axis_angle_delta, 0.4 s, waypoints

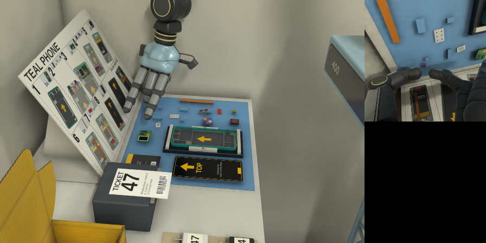R 533 -394 25, 18 10 -98, 32 93 15, 14, tips 0 -20 158, 30 125 157, 0 18 160, -30 125 157. Camera 475 609 618, -2 -83 -55, -100 1 2

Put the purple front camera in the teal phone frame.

position: 0.0 -0.1 -1.7; gripper: 1.4; thumb: 0.0 0.1 0.0; index: 0.0 0.0 0.0; middle: 0.0 0.0 0.0; ring: 0.0 0.0 0.0
